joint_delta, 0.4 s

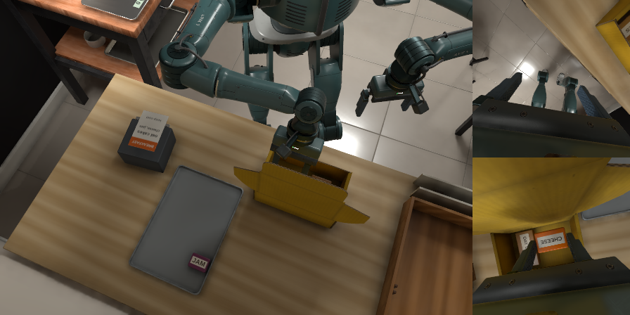R joints 101 31 -96 98 -106 91 -85, 537 -149 119, 36 -21 -91, -49 -87 1, 59. L joints 99 37 -84 111 101 -98 75, 399 120 146, 0 0 -100, 0 -100 0, 110. Torso joints 347. Base. Camera 878 -299 1014, -41 3 -91, 12 99 -2

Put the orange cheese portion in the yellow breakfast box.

R446501469490447449511498 B500500500
